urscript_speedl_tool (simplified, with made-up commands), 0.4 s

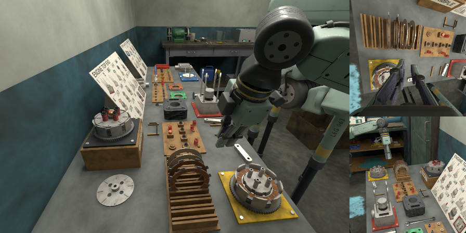R 127 257 334, -10 95 29, -16 -30 94, 15. Base. Camera 431, 0 51 86, 100 -1 0

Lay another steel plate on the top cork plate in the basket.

speedl(in_tool([0.159, 0.084, 0.051, 0.66, -0.13, 0.16]), a=5)
rq_move(223)
set_base([0.000, 0.000, 0.000])
